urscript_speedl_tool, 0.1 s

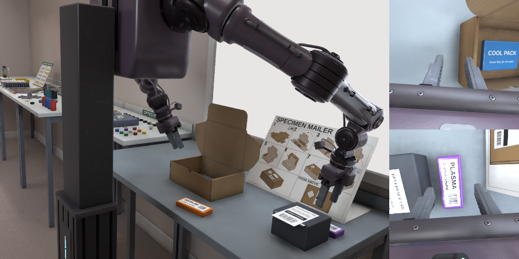R 420 413 983, -12 98 17, 80 0 60, 64. L -48 386 1410, 45 89 -2, 55 -30 -78, 34. Base. Camera 505, 1 22 98, 100 -6 0

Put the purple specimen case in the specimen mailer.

speedl(in_tool([-0.027, -0.011, 0.092, 0.00, 0.00, 0.00]), a=5) # right
rq_move(108) # right
speedl(in_tool([0.000, 0.000, 0.000, 0.00, 0.00, 0.00]), a=5) # left
rq_move(175) # left
set_base([0.000, 0.000, 0.00])
